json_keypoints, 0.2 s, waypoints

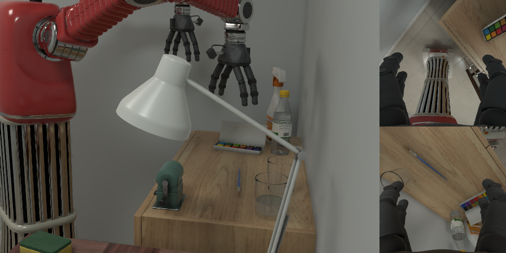R 422 -498 236, 0 0 -100, 0 100 0, 126, tips 18 -74 147, 18 74 147, -18 74 147, -18 -74 147. L 544 -53 298, 0 0 -100, 0 -100 0, 126, tips 18 74 147, 18 -74 147, -18 -74 147, -18 74 147. Camera -425 -1501 487, 55 79 -25, 82 -57 2
{"right": {"points": [421.7, -497.6, 355.6, 421.6, -570.7, 235.7, 421.7, -424.6, 235.6], "thumb": [18.4, -73.8, 146.7], "index": [18.4, 73.6, 146.7], "middle": [-18.4, 73.6, 146.7], "ring": [-18.4, -73.6, 146.7]}, "left": {"points": [543.9, -53.5, 418.2, 543.8, -126.5, 298.2, 543.6, 19.6, 298.3], "thumb": [18.4, 74.0, 146.6], "index": [18.4, -74.1, 146.5], "middle": [-18.4, -74.1, 146.5], "ring": [-18.4, 74.1, 146.5]}}

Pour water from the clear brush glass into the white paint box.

{"right": {"points": [421.2, -497.5, 356.2, 421.1, -570.7, 236.3, 421.2, -424.6, 236.2]}, "left": {"points": [543.4, -53.5, 419.3, 543.3, -126.5, 299.2, 543.1, 19.6, 299.3]}}
